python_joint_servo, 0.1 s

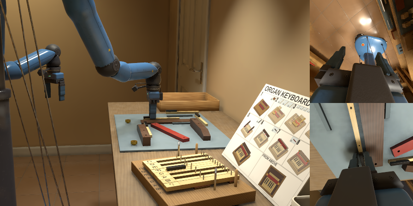R joints 0 24 64 0 -88 46, 580 -215 885, 0 0 -100, -72 -70 0, 23. L joints 0 -13 123 0 -109 0, 345 216 956, 0 0 -100, 0 -100 0, 94. Torso joints 806. Base. Camera -739 -1146 1300, 80 56 -21, 57 -82 2
right.servo_j([-0.001, 0.427, 1.113, 0.000, -1.541, 0.801])
right.gripper.move(0.023)
left.servo_j([0.001, -0.232, 2.142, 0.000, -1.910, -0.001])
left.gripper.move(0.094)
torso.move(0.806)
base.move(0.000, 0.000, 0.000)

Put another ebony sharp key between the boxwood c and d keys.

right.servo_j([-0.001, 0.427, 1.110, 0.000, -1.538, 0.801])
right.gripper.move(0.000)
